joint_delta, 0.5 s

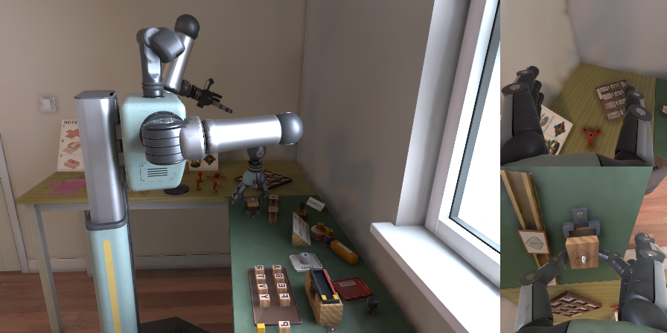R joints 94 0 -103 97 -67 0 19, 428 124 57, 1 17 -99, -98 21 3, 39, tips 0 -29 144, 23 82 144, 0 27 146, -23 79 145. L joints 158 7 93 139 76 -14 -151, 401 567 393, 87 28 -40, 20 -95 -23, 126, tips 0 76 145, 23 -74 147, 0 -74 147, -23 -74 147. Torso joints 699. Base. Camera 34 -1100 627, 28 91 -31, 96 -29 2

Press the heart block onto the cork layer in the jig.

R477496482487516481487485t500516496i500500500m500476493r500500500 L499502501501500498497500 B500500500
